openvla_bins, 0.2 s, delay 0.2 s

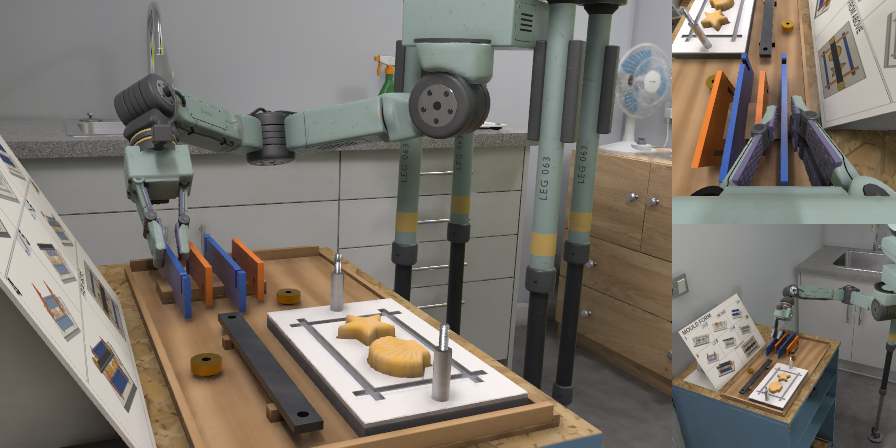R -210 28 881, 26 82 -51, -93 6 -37, 17. Base. Camera 1095, 2 -97 -22

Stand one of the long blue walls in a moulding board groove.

128 128 128 128 128 128 0 128 128 128
